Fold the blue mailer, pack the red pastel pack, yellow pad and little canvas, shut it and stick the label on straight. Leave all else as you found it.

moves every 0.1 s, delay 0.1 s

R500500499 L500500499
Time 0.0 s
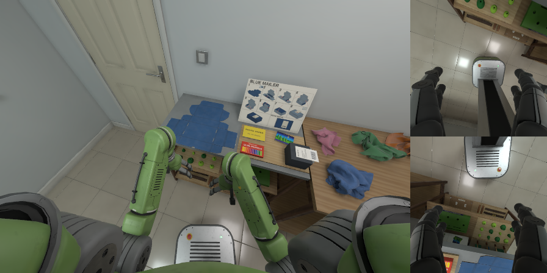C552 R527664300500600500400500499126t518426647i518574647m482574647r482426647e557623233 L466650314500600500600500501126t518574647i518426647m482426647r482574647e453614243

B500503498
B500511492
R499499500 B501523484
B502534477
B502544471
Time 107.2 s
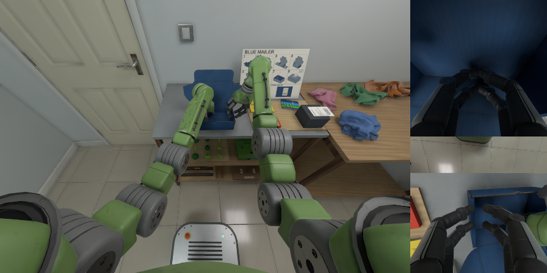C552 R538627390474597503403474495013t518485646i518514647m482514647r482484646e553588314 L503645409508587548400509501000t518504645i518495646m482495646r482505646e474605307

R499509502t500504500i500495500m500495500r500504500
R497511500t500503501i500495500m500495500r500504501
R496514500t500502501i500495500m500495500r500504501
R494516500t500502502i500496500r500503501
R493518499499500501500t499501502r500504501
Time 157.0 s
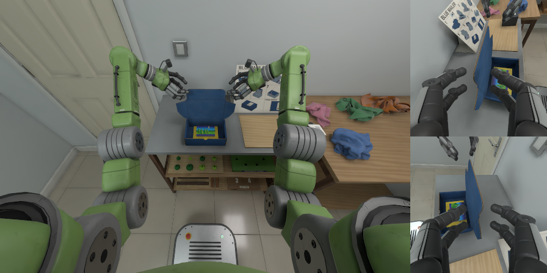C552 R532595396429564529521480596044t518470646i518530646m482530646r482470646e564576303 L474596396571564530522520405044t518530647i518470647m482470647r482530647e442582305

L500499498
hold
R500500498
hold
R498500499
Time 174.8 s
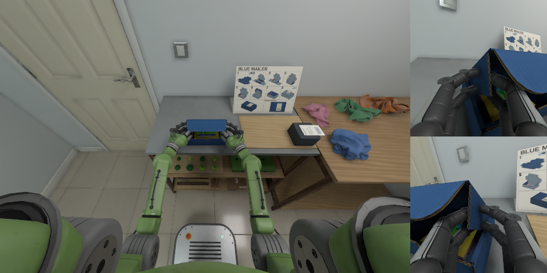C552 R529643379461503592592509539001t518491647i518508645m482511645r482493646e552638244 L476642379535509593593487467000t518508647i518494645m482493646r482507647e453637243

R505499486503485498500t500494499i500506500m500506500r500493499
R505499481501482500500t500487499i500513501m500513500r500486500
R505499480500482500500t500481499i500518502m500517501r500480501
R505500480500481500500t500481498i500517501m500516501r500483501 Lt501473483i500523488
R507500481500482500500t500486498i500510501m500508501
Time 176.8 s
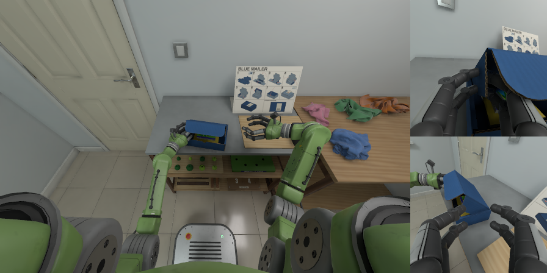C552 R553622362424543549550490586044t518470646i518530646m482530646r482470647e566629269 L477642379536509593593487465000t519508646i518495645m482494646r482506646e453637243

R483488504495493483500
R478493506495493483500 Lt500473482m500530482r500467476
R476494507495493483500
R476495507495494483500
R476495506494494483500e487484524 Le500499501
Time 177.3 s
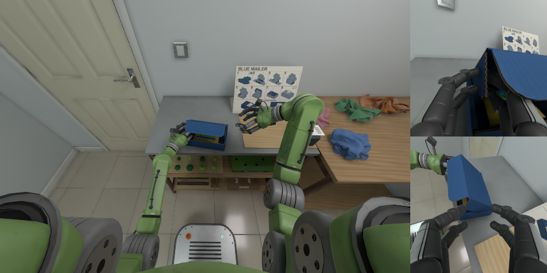C552 R543617365437569535535485592044t518470646i518530646m482530646r482470647e564618280 L477642378536509593593487465000t519507646i518495645m482494646r482506646e453637243

R475495506494494483500e484481523
R475495507495494483500e481473517 Le500503501
R476496507495494482500e479468513 Le500506501
R476496506495493483500
R475495506495493483500
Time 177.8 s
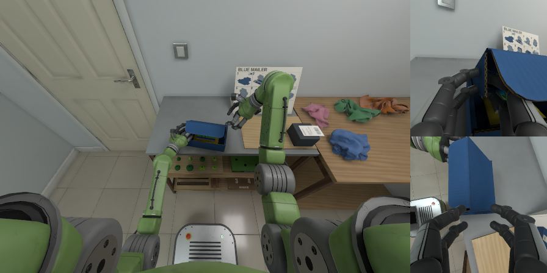C552 R531618368460589521519486597044t518470646i518530646m482530646r482470647e555607290 L477644378536509593593487465000t519507646i518495645m482493646r482506646e453639243

R475496506495494483500
R476495506496494483500
R476496506496494483500
R473498506495494483500
R470501506496494485500 Lt500473482i500522489
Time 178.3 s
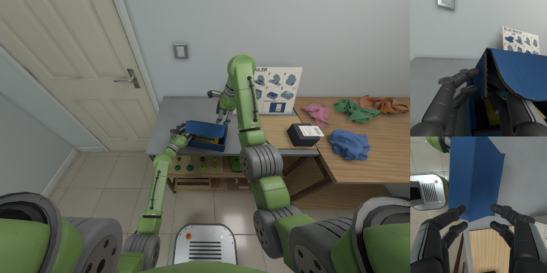C552 R519616371488599509503491600044t518470646i518530646m482530646r482470647e542592298 L477644378536509593593487465000t519507646i518495645m482493646r482506646e453639243

R463510503498496490500
R459518501
R472514499500500499500
R490505499
L501500499
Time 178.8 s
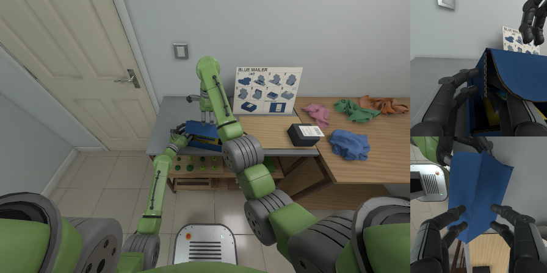C552 R503622372501600505498495600044t518470646i518530646m482530646r482470647e529589303 L477644378536509593593487465000t519507646i518495645m482493646r482506646e454639243

hold
hold
hold
R499503496501503500500 Lt500485492i500512495m500516493r500482490
R498506493501506500500 Lt500499500i500501500m500501500r500499500
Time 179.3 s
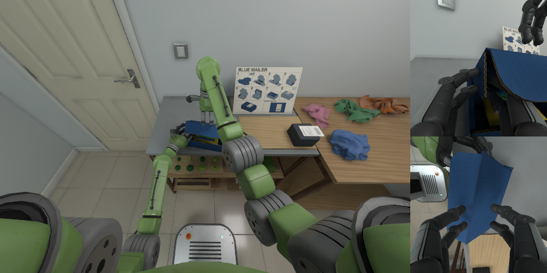C552 R503622372500600505498495600044t518470646i518530646m482530646r482470647e529589303 L477644378536509593593487465000t519507646i518494645m482493646r482506646e453639243

R497507492501508500500 Lt500501500i500499500m500499500r500501500
R497506492501508500500e500504493 Lt500501500i500499500m500499500r500501500
R498508492501507500500e500502491 L501501500502504501500t500501499i500498500m500499500r500501499e500500502
R498508492501507500500 L500501499504508501500t500502499i500498500m500498499r500502499
R498507492500508500500e500502496 L499500499505510501500t500508500i500490500m500492500r500509500e500511510
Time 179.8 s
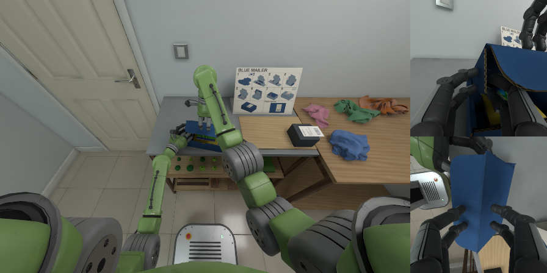C552 R502627369501600507512493599044t518470646i518530646m482530646r482470646e529593299 L477645378539508592592488462002t519510646i518491646m482490647r482509646e454639243

R498507492500507500500e500502493 L499498499506511502500t500513500i500483500m500484499r500515500e500507507
R499505495501504500500 L499499499506511502500t500516500i500481500m500479499r500518501
L499498500506509502500t500511500i500487500
L499500499504506501500m500494500
L499500498501504500500i500498501m500501501
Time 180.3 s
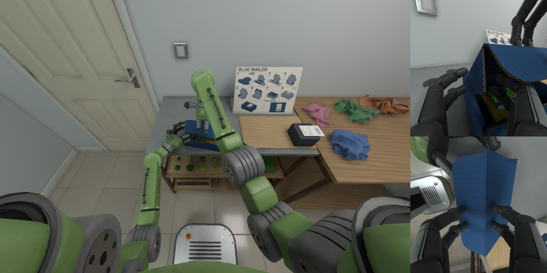C552 R501628367502600508520492598044t518470646i518530646m482530646r482470646e529593295 L476644378555500584584496445040t519528646i518472646m482468646r482527647e453641248

L497499492500508500500
L494498486500514500500
L492499483500517500500
L492500482500518500500
L492499482500518500500
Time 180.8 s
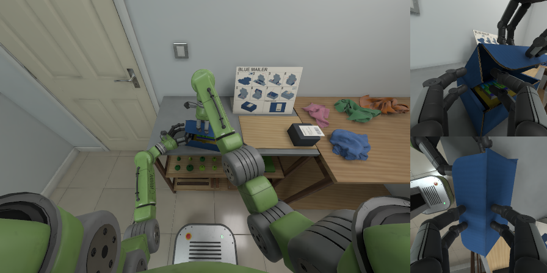C552 R501628367502600508520492598044t518470646i518530646m482530646r482470647e529593295 L474644372571500570570496429042t519529646i518471647m482471647r482529647e451641252

Rm500500501 L491499482500518500500
L484499487500514500500
L477499493499510501500
Rm500499500 L472498498499506501500
L470498502
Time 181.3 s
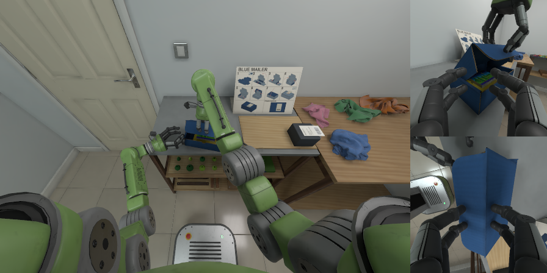C552 R501628367502600508520492598044t518470646i518530646m482531647r482470647e529593295 L466644365586500551551496414042t519529646i518471647m482471647r482529647e445640262

L470498503
L471496503500500500500
L476488505
L482480507
L485476509
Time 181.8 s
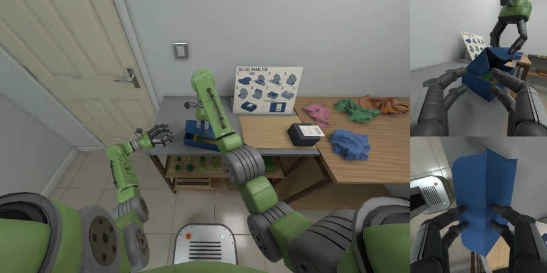C552 R501628366502600508520492598044t518470646i518530646m482530647r482470647e529593295 L451640367586500550550496414042t519529646i518471647m482471647r482529647e438637269

Rm500498499 L486478508
Ri500500501 L492486504
L498494501
hold
Ri500499500
hold
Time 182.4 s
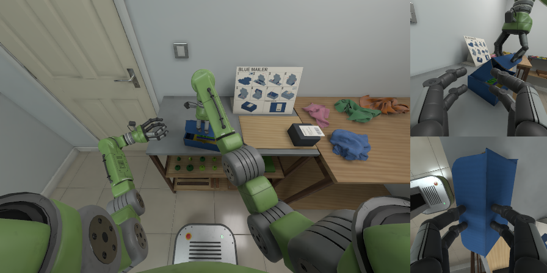C552 R501628366502600508520492598045t518470646i518531647m482530646r482470647e529593295 L446633370586500550550495414042t519529646i518471647m482471647r482529647e434634273

Rm500499500
L502498499
hold
Ri500498499
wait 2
R501504498507500499500
R501509497513500497500e501526481 Le499499501
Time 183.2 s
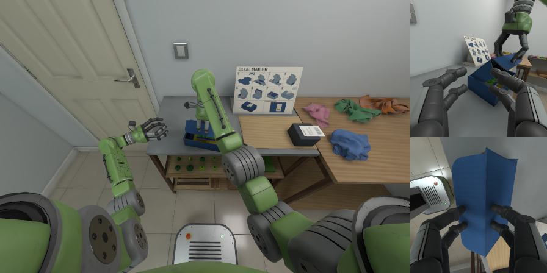C552 R501628367502600509520491598044t518470646i518530646m482530646r482469647e529593295 L446633370586500550550495414042t519529646i518471647m482471647r482529647e434634273

R501511496515500497500e501529478 Le500498501
R501510497514500497500 L502499498
R501510498512500497500
R501511499510500498500i500500501
R501512500508500498500m500501500r500501500
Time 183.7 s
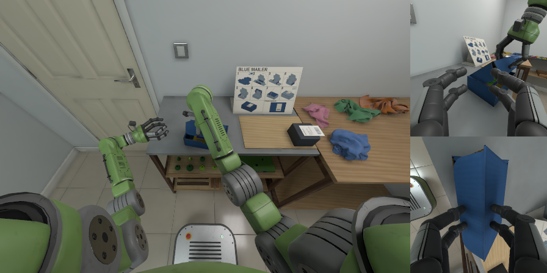C552 R501633367507594533519467592044t518470646i518529646m482529646r482470646e530606286 L446633370586500550550496414042t519529646i518471647m482471647r482529647e434633274

R502511500507500498500
R502510501505500499500
R502509502504500499500i500500499
R502507502
hold
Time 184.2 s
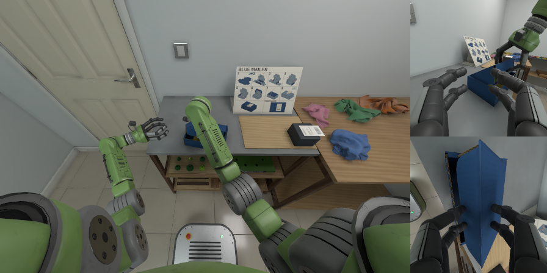C552 R501637368509590542518457589045t518470646i518530647m482530646r482470646e531613281 L446633370586500550550496414042t519529646i518471647m482471647r482529647e434633274

hold
Rm500499500
hold
Rt501501501
R503502501
R503504501501500500500i500499501
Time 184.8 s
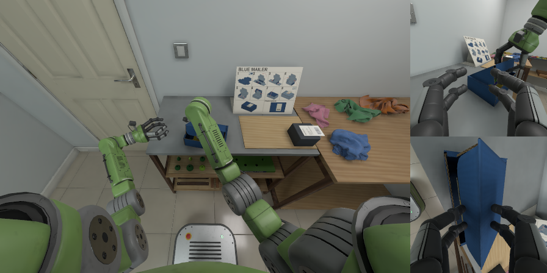C552 R501638368509590542518457589045t519470647i518530646m482530646r482470646e531614281 L446633370586500550550496414042t519529646i518471647m482471647r482529647e434633274

R502508499505500499500t500501500r500502501
R502510496508500498500
R501511495510500498500
R501512495510500498500
R501512495510500498500
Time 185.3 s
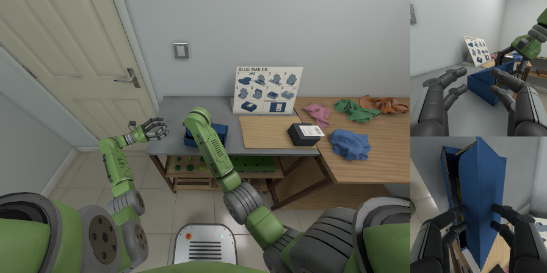C552 R501642367510585552517447583045t519470647i518531647m482531647r482470647e532619276 L446633370586500550550496414042t519529646i518471647m482471647r482529647e434633274

R501511496507500498500t499501499i500498499r500501499
R501506498498500500500m500498500
R501502498489500502500
R501500498485500503500i500497499
R501500498484500504500
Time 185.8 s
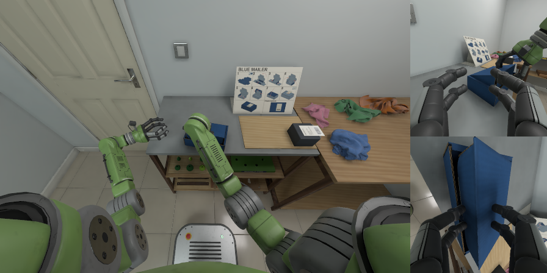C552 R501645366510586550517449584047t518469647i518532647m482531647r482469647e533622274 L446633370586500550550496414042t519529646i518471647m482471647r482529647e434633274

R501502498483500504500r500503500
R501503497484500504500t500505499i500493499m500492499r500508499
R501505497488500503500t500506499i500491499m500490498r500510498
R501507496492500502500i500492499m500491498r500507498
R501509496m500494499r500505499
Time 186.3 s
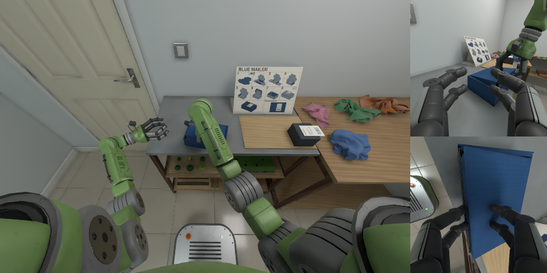C552 R501646364505596527519473594039t518473646i518528646m482528646r482473646e532613282 L446633370586500550550495414042t519529646i518471647m482471647r482529647e434633273

R501509497498500500500i500497500m500498500r500503500
R501509498t500501500i500498500r500502500
R501511499i500499500r500500501
R501512499r500498501
R501512500t500499501i500499500m500499501
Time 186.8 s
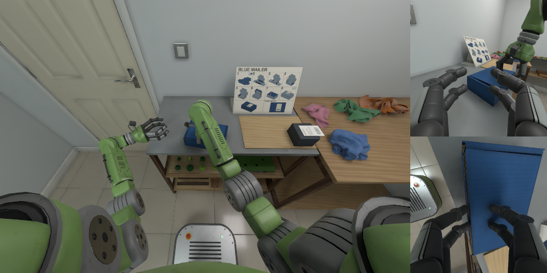C552 R501649364505597524520475595036t518475646i518527646m482526646r482477644e532613284 L446633370586500550550496414042t519529646i518471647m482471647r482529647e434633274

Rm500499500r500497502
hold
R502511500r500496503
Rt500497500i500501500m500502500r500493503
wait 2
R508487494t500502500i500499501m500499501r500495504
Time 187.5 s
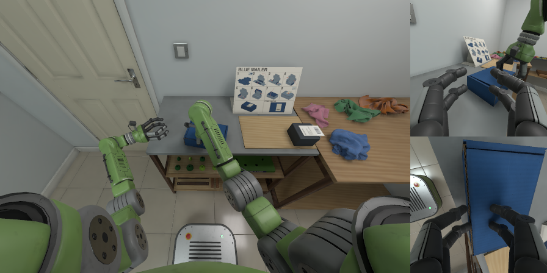C552 R501649364506597524520475595041t518472647i518528646m482527646r482478643e532613284 L446633370586500550550496414042t519529646i518471647m482471647r482529647e434633275

R518466488i500498500m500498500r500497503
R536459486t500507498i500490498m500491498r500509498e516491489
R552473485501499501500t500508498i500489497m500489497r500512497
R553483490503492502500t500499501i500501501m500501501r500498501
R546489497505485504500i500505502
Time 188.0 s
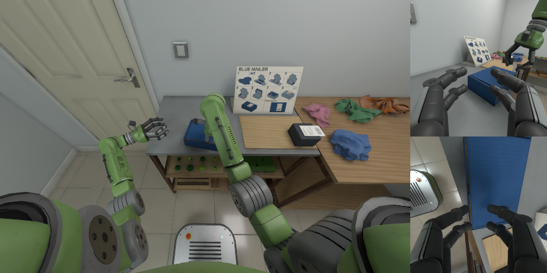C552 R514637357504597524519475595027t518478645i518521645m482520644r482481644e538610278 L447633370586500550550495414042t519529646i518471647m482471647r482529647e435633273

R535494504507480505500
R527497508507478506500m500503501
R523499509508477506500 L500500500
R522498509508477506500
R523498508508477506500
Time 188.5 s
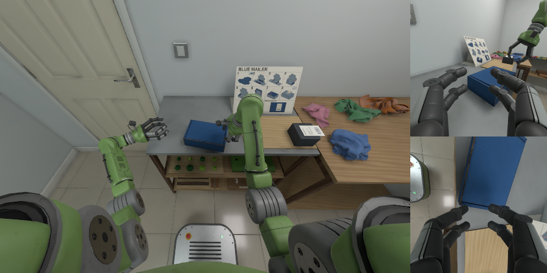C552 R530634360486593533491466594036t518474647i518526647m482525647r482475646e549616274 L446633370586500550550495414042t519529646i518471647m482471647r482529647e434633273

R523498508508477506500
R523498508509477506500
R522498509508477507500
R522499509508477507500
R522499509508477506500
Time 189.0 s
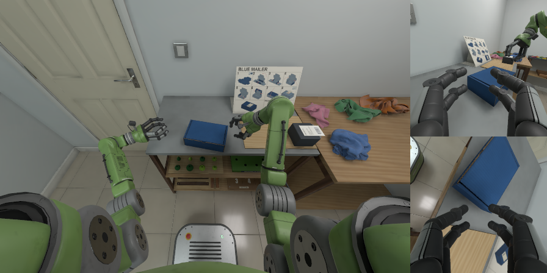C552 R542633366458584534457448574036t518474647i518526647m482526647r482474646e558618278 L446632370586500550550496414042t519529646i518471647m482471647r482529647e434633273

R523499509509477506500
R522499509508477506500
R522499509508477506500
R521498510508477506500
R521498510508477507500
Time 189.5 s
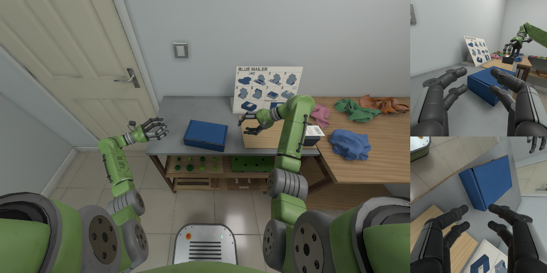C552 R553632371435573522438433541036t518474647i518526647m482526647r482474646e569612289 L446632370586500550550496414042t519529646i518471647m482471647r482529647e434633273

R521498510508478506500
R522498510509478506500
R520498508508479506500
R512498504505487503500
R503498501502496500500
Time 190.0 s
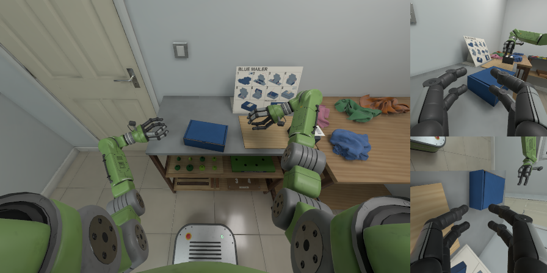C552 R563632376422563504438422507036t518474647i518526647m482526647r482474646e581598305 L446632370586500550550496414042t519529646i518471647m482471647r482529647e434633273

hold
R499498498
hold
hold
R500499498
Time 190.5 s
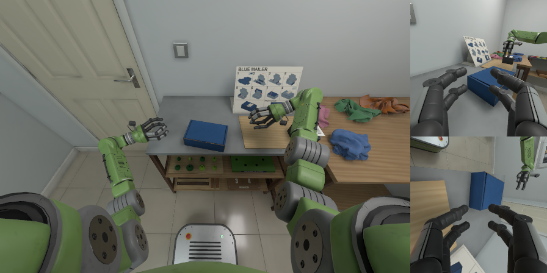C552 R565631377421561499439421500036t518474647i518526647m482526647r482474646e582596307 L446632370586500550550496414042t519529646i518471647m482471647r482529647e434633273

hold
hold
hold
B500498500
B500493500
B500484500
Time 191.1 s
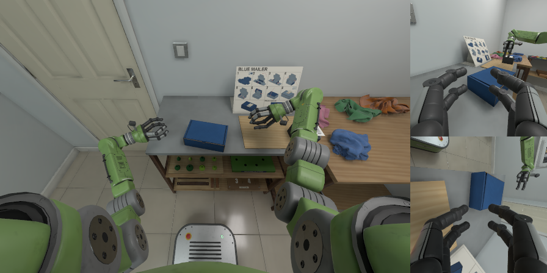C552 R565631377421561500439421500036t518474647i518526647m482526647r482474646e582596307 L446632370586500550550496414042t519529646i518471647m482471647r482529647e434633273

B500475500
B501467500
B501460499
B501453499
R501499499 B501448499
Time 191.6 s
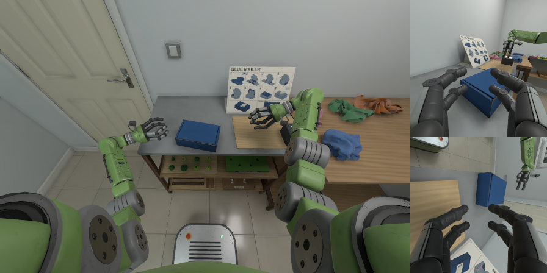C552 R565631377421562500438421500036t518474647i518526647m482526647r482474646e583596307 L447633370586500550550496414042t519529646i518471647m482471647r482529647e435633273

B501442500
B501439500
B501436499
B501435499
B500434499
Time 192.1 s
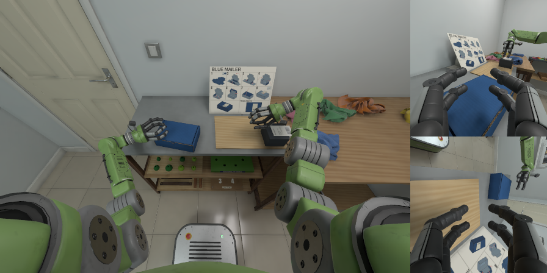C552 R565631377421562500438421500036t518474647i518526647m482526647r482474646e582596307 L446633370586500550550496414042t519529646i518471647m482471647r482529647e434633273

B501434499
B501436499
B501439500
B501443500
B501448499
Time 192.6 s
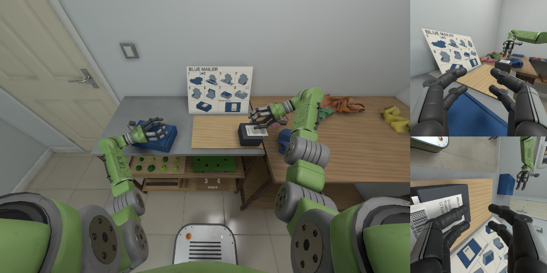C552 R564631377421561499439421500036t518474647i518526647m482526647r482474646e581596307 L446632369586500550550496414042t519529646i518471647m482471647r482529647e433633273

B500454499
B500461500
B501468500
B501476499
B500484499
